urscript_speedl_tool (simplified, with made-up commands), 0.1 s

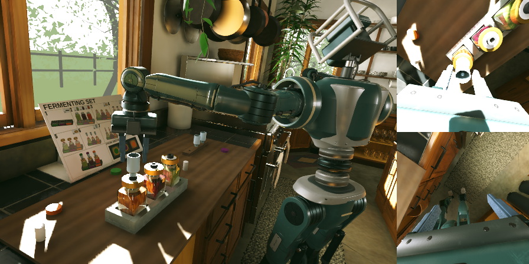R 581 222 1317, 0 100 0, 90 0 43, 110. L -146 274 628, 0 100 0, 99 0 15, 46. Base. Camera 476, 3 28 96, 99 -11 0

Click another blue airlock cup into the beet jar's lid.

right: speedl(in_tool([0.000, 0.000, 0.000, 0.00, 0.00, 0.00]), a=5)
right: rq_move(0)
left: speedl(in_tool([0.127, 0.059, -0.120, 0.00, 0.00, 0.00]), a=5)
left: rq_move(149)
set_base([0.000, 0.000, 0.00])
